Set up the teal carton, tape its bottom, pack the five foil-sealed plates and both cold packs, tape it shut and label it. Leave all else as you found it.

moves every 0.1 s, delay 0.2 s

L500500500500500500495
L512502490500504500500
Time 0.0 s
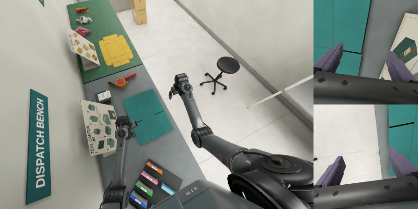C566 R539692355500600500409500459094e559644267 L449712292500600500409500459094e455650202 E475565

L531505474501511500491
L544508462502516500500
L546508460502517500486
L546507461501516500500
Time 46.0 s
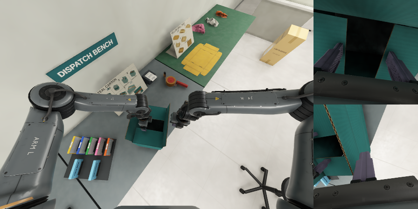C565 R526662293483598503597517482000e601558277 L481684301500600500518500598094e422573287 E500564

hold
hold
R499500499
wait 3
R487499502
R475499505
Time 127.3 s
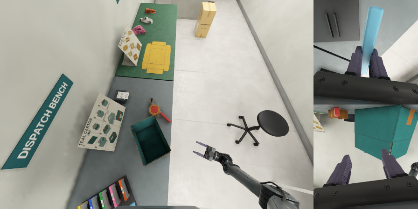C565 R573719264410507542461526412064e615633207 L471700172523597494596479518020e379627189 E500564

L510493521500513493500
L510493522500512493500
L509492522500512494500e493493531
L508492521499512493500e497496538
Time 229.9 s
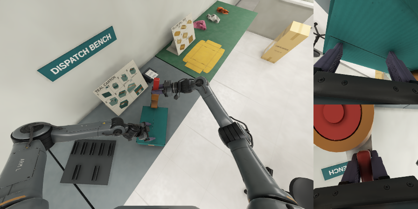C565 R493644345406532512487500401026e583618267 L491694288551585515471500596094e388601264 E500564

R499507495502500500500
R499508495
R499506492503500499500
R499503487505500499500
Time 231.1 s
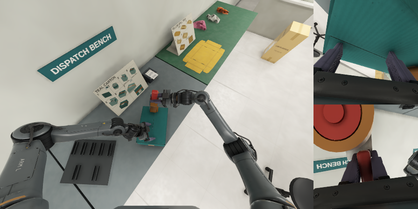C565 R491646330407531517487515402026e591629253 L491694288551585515471500596094e388601264 E500564

R498505483502500499500 L482485513500514504500e497476509
R498505483502500499500 L467496524499526508500e502474513
R498505481503500499500 L464505527499527508500e508478515
R498505479503500499500 L471512521499523506500
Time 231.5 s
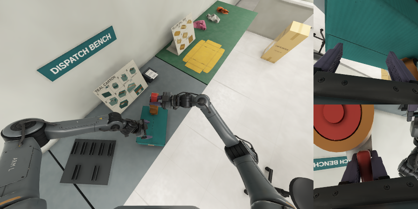C565 R490646325407531519487519403026e593632248 L483689294547588505492499600094e388593268 E500564

R498505477503500499500 L484515510499513504500
R497506473505499499500 L495514503
R494508454509499499500 L499509499
R492510434514500498500
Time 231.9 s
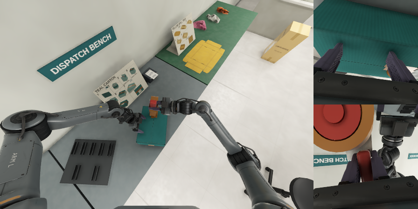C565 R488647313407530522487530405026e596635240 L475694300542590494513500599094e392590271 E500564

R491513424515500498500
R490514423515499498500
R490516424514499498500
R491517425514499498500
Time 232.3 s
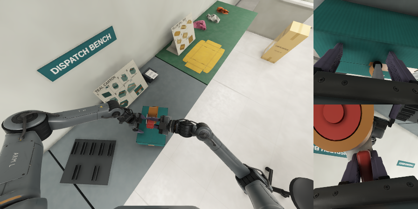C565 R484650282408526530488556418026e604640214 L475694300542591494513500599094e392590271 E500564

R491519428514499498500e504495435
R491520431514500498500
R491521435514500498500
R492521439513499497500
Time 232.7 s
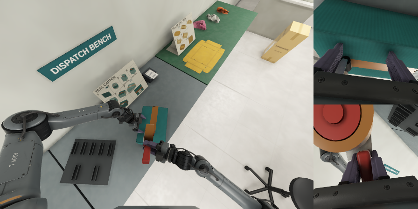C565 R481656256409520536490574434026e606638186 L475694300542591494513500599094e392590272 E500564

R494520448510499498500
R495518457508500499500
R495519464508500498500
R495520470507499498500
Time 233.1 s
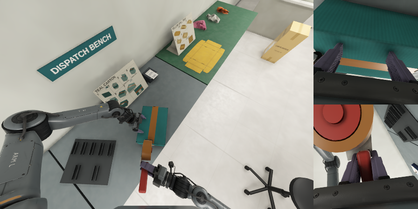C565 R478665231410514541493588454026e605632170 L475694300542591494513500599094e392590272 E500564

R497515485508500499500
R499513496508500499500
R501509505506499500500
R502505510504499500500
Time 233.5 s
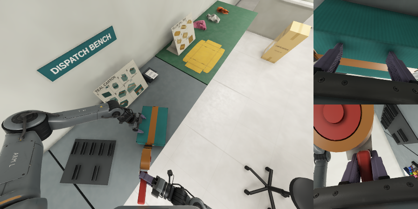C565 R477672226410512542495592462026e603632167 L475694300542590494513500599094e392590272 E500564

R501509508
R501514507
R501518506
R501516507502501500500
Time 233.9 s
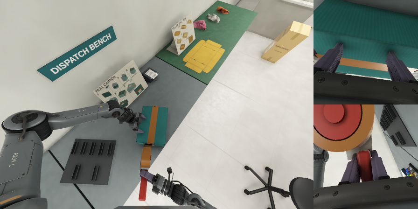C565 R477677228410512541495592462026e602634170 L475694300542590494513500599094e392590272 E500564

R502498515494501501500
R504478524484501502500
R505471531480500502500
R504473532480500502500
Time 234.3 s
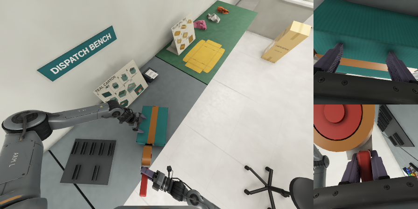C565 R478675234409519538493582443026e603635172 L475694300542590494513500599094e392590272 E500564

R504477532482501503500
R504482529485501503500
R503490519492501501500
R501496509
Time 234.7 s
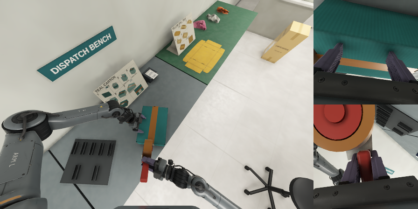C565 R480667245409525532490562422026e605637180 L475694300542590494513500599094e392590272 E500564

hold
hold
R504499491504500500500 L496488499
R509500480 L491470500
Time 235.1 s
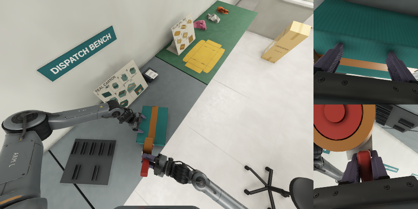C565 R480667246409526531490559420026e605637181 L475694300542590494513500599094e392590272 E500564

R515502478501499499500 L480460503
R524503487498498497500 L471463503
R541502491491495490500 L480473503
R556499491485491485500 L495483501e494488497
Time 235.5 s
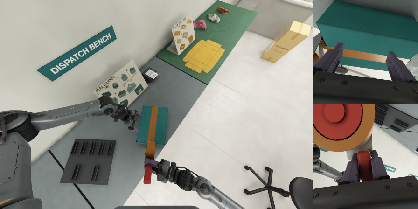C565 R487668238409528530492560420026e612630177 L467679300542591495513500599094e383581267 E500564

R563497492484488484500 L503489501
R562496494486485485500 L501489501
R561496497489481487500 L499489500
R562497500491479489500 L499490500
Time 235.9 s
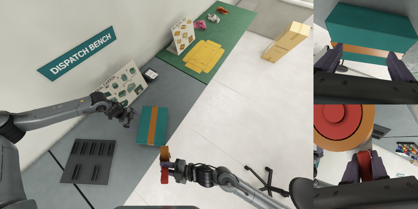C565 R516667234416555500523535409026e634610193 L465672301542591495513500599094e381578266 E500564

R563497504494477490500 L500490500
R563496507497476492500 L500490500
R563495511500474495500 L500491500
R560496513501474497500 L500492500
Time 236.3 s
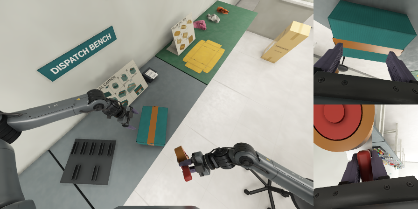C565 R543665235430564468557523421026e641595207 L465668301542591495513500599094e380576265 E500564

R545497512502480498500 L500493500
R530498509503486500500 L500495500
R525499507503489500500e499496514 L500497500
R524499508503489500500e502485518 L500497500
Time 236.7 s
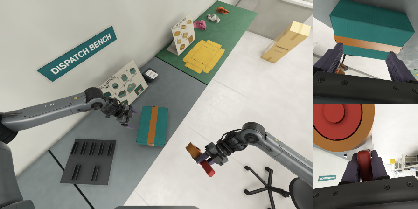C565 R560664239442566453576523439026e640596214 L465665301542591495513500599094e379574265 E500564

R524498509504489500500e503478520 L500497501
R524498509504490500500e502477519 L500497500
R524499509504490500500e501478517 L500497500
R524498509505490501500e501479516 L500497500
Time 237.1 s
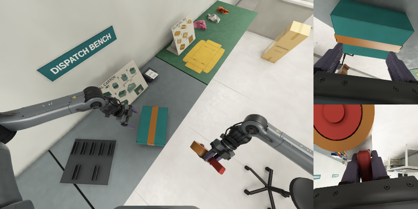C565 R572664243451569446586526455026e641588222 L465663301542591495513500599094e379574265 E500564

R523498509505490501500e501479512 L500497500
R524498509505491500500e500479514 L500497500
R527498511505489501500e499480513 L500496500
R530498512506488501500e499479514 L501496500
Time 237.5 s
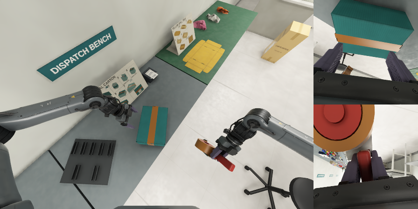C565 R583663246459572444591529471026e641579228 L465662301542591495513500599094e379573265 E500564

R532497513507487501500e499479512 L501496500
R535497514508486501500e498478508 L500495501
R545498519511484502500e498478506 L500495500e498499500
R554497523514481503500e499479502 L500493500e498494501
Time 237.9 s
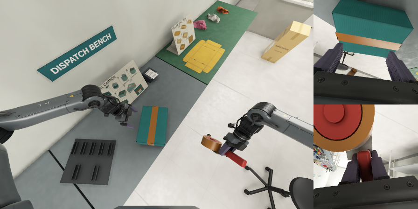C565 R598662252469577444594533494026e640569233 L465660301542591495513500599094e378572265 E500564

R559496525516481502500e501482494 L501492501
R558496524517482502500e503490488 L500492501
R558496523517484502500 L500492499
R558496523518486502500 L500492500
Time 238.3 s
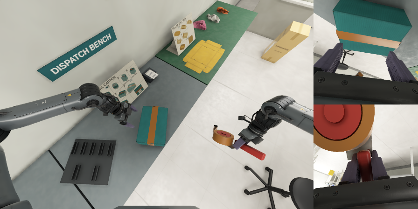C565 R623662262480588457590534528026e641562231 L465657301542591495513500599094e378570264 E500564

R558496523518489502500 L500492500
R558495522519492501500e505510478 L501492500
R559495521519495501500e505512480 L501492500
R560494518519497500500 L500492500
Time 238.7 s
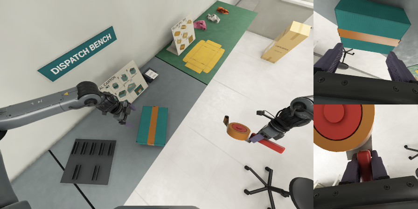C565 R646660271484596476584526547026e643564222 L465653301542591495513500599094e378569264 E500564

R560493518519500499500 L500491501
R560492517519503499500 L500491500
R561492515519506498500 L501492500
R562491514519508498500 L501492500
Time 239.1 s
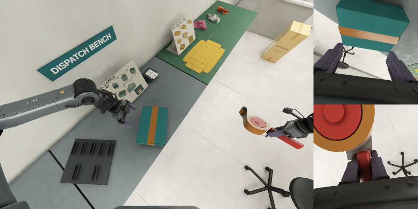C565 R672657278485599503584511553026e644566218 L465649301542591495513500599094e377567263 E500564

R562491513518510497500 L500491500
R556491512515510496500 L500491500
R533494506509506497500 L500495500
R511497503504502499500
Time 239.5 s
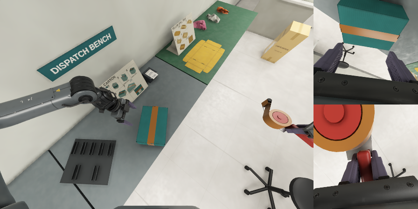C565 R700653283493595530591494541026e644568221 L465645301542591495513500599094e377565263 E500564

hold
hold
hold
hold
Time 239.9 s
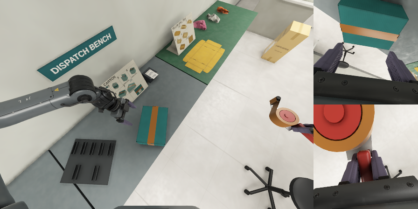C565 R701653283494595532591492541026e644568221 L465645301542591495513500599094e377565263 E500564

R499498501 L501501500
R499498502
hold
R500498501501500501500
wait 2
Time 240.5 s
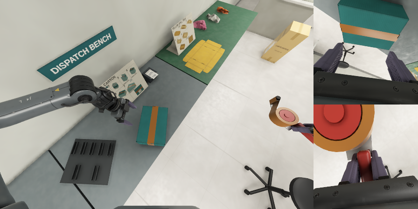C565 R701653284494595532591493541026e643568222 L465645301542591495513500599094e377565263 E500564

B502502505
B507507519
R499499502501500501500 B514513536
B520519550
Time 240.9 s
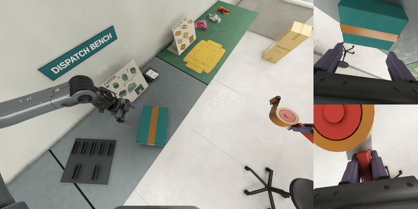C565 R702653284493594532591493540026e644568219 L466646300542591494513500599094e378565264 E500564

R499499502 B523524560
B525526564
B524524562
B521521555
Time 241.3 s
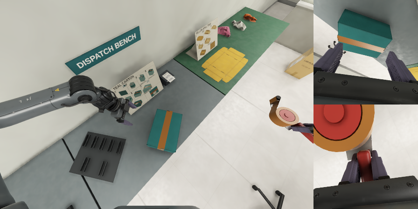C565 R701653284493595532591493541026e643568222 L465645301542591495513500599094e377565263 E500564

B516516543
B510510527
B505504511
B506503511
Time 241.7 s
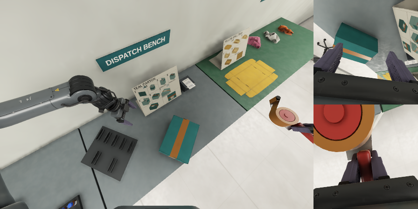C565 R701654284493595532591493541026e644568222 L465645301542591495513500599094e377565263 E500564

B512505525
B521509542
B527513555
B531515563
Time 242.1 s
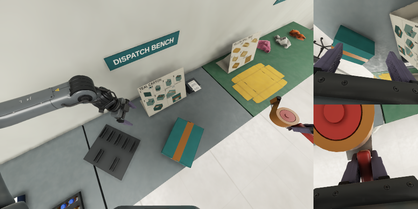C565 R701653284493594532591493540026e645568217 L465645300542591495513500599094e379565264 E500564

B532516564
B530515560
B525512551
B518508538
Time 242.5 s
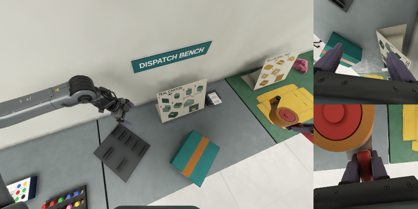C565 R701653284493595532591493541026e643568222 L465645301542591495513500599094e377565263 E500564

B510505521
hold
L501501499
hold
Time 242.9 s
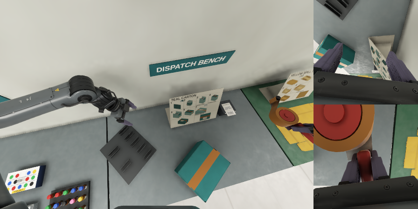C565 R701653284493595532591493540026e643568222 L465645301542591495513500599094e377565263 E500564

hold
hold
hold
hold
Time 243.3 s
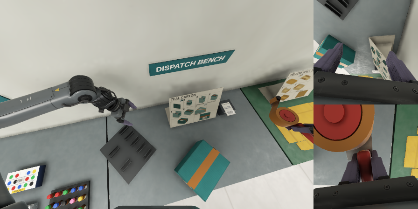C565 R701653284493595532591493540026e643568222 L465645301542591495513500599094e377565263 E500564

R500499500 L500501500
R500503500e500504500 L500504500e499504499
R501508500e500509500 L500509500e500509500
R500512500e500514499 L500514500e500514500
R500516500e500517499 L501518500e500518500
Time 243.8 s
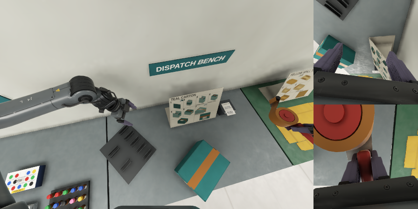C565 R701654284493595532591493540026e643567222 L465646301542591495513500599094e377565263 E500564

R501520500e500518500 L501521501e501519501
R500520500e500519500 L501521501e501519501
R500516501e500517499 L500518500e500517500
R500515500e500517498 L500517500e500517499
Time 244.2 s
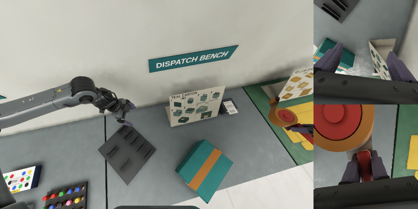C565 R701656284493595532591493541026e643568223 L465648301542591495513500599094e377566263 E500564

R500515500e500518499 L500517500e500518500
R500515499e500517499 L500516500e499516499
R500513501e500515499 L501515500e500515500
R500514501e500515499 L501516500e500516500
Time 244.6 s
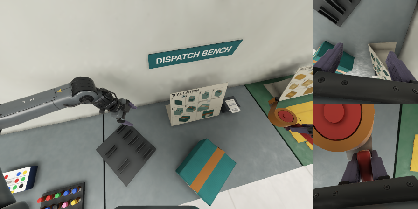C565 R701656284493595532591493540026e643569222 L465648301542591495513500599094e377567263 E500564

R500515501e501517499 L500517500e500517500
R500516500e500518499 L500517500e500518500
R501515500e500517499 L500516500e500517500
R501516500e500518499 L501518500e500518500
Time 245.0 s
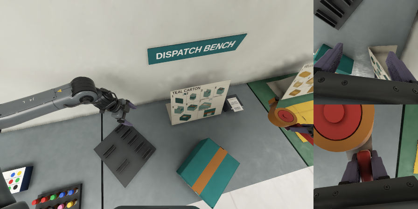C565 R701655284493595532591493540026e643568222 L465647301542591494513500599094e377565263 E500564

R500517501e500519500 L501519500e500519500
R500517500e500518499 L500518501e500518500
R500518500e500519499 L500519501e500519500
R500516500e500518499 L501517500e500518500
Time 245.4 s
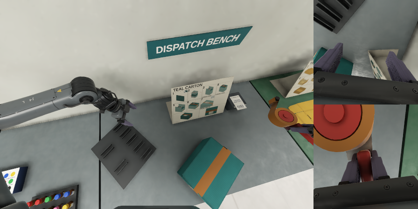C565 R701655284493595532591493540026e643568222 L465647301542591495513500599094e377566263 E500564

R500514500e500516499 L501516500e500516500
R500514501e500516499 L500516500e500516500
R500514500e500516499 L500516500e499515499
R501514500e500515499 L500515500e500515500
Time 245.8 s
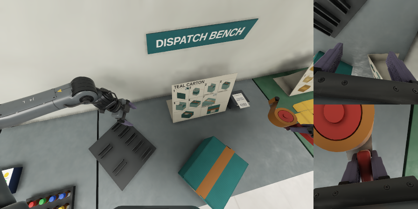C565 R701655284493594532591493540026e643569222 L465648301542591495513500599094e377566263 E500564

R501516500e500517499 L501517500e500518500
R500515501e500518499 L501517500e500518500
R500517500e500519499 L500519501e500519500
R500517500e500519499 L500519501e500519500
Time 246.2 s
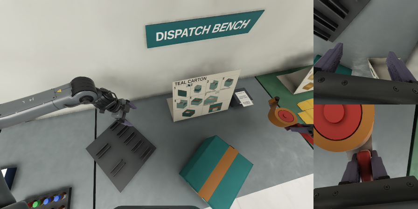C565 R701655284493594532591493540026e643567222 L465647301542591495513500599094e377565263 E500564

R500515500e500517499 L500517500e500517500
R500511501e500515499 L501513500e500514500
R500506501e500512499 L501508500e500511499
R501501500e500506499
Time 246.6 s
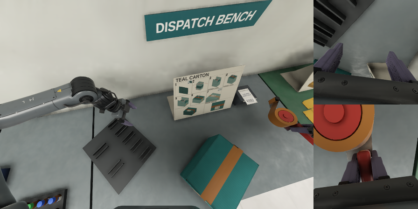C565 R701654284493595532591493540026e643568222 L465647301542591494513500599094e377565263 E500564

R501499500
hold
hold
hold
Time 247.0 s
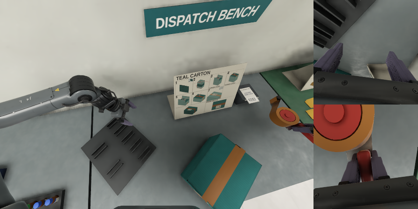C565 R701653284493594532591493540026e643568222 L465645301542591495513500599094e377565263 E500564

R502507499
R503515498501501501500
R502524498
R501529499
R500524499
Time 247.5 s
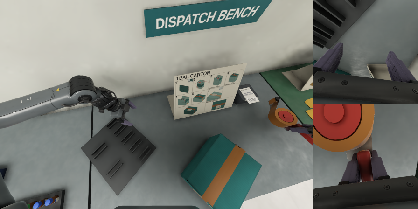C565 R702660283493594532592493540026e643571224 L465646301542591495513500599094e377565263 E500564

R500515500
R501507501
R501505500500500500532
hold
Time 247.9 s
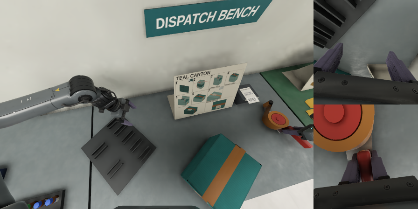C565 R702668283492594533592494540026e643574224 L465646301542591495513500599094e377565263 E500564

hold
hold
hold
R500500500499500499500
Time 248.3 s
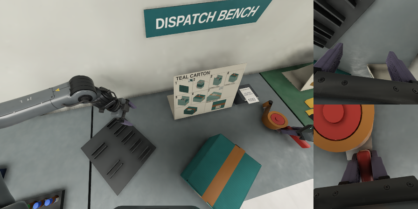C565 R702669283492594533592493540046e642574225 L465646301542591495513500599094e377566263 E500564

hold
hold
hold
hold
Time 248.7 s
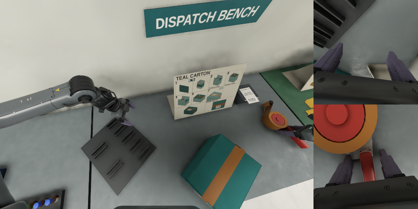C565 R702669283493594532591493540058e642574225 L465646301542591495513500599094e377566263 E500564

hold
hold
R500500499
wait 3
R500481500
R500461500
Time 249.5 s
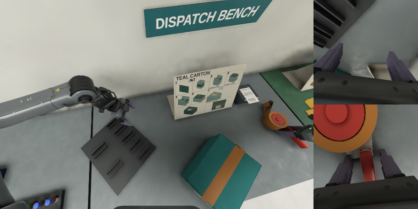C565 R702668283493595532591493540058e643574224 L465646301542591495513500599094e377565263 E500564

R501453500
R500457500
R499474500
hold
